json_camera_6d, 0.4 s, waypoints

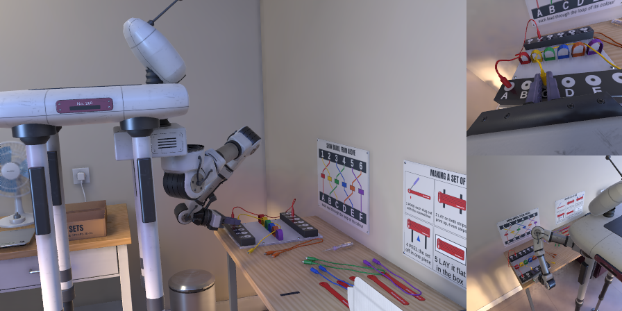R 12 263 1867, 89 19 41, 39 13 -91, 11. Base. Camera 608, -5 -99 -16
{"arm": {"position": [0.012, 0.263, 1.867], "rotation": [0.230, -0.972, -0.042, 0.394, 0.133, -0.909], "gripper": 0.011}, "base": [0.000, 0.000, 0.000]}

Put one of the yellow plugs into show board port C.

{"arm": {"position": [0.010, 0.261, 1.865], "rotation": [0.222, -0.974, -0.040, 0.394, 0.127, -0.910], "gripper": 0.021}, "base": [0.000, 0.000, 0.000]}
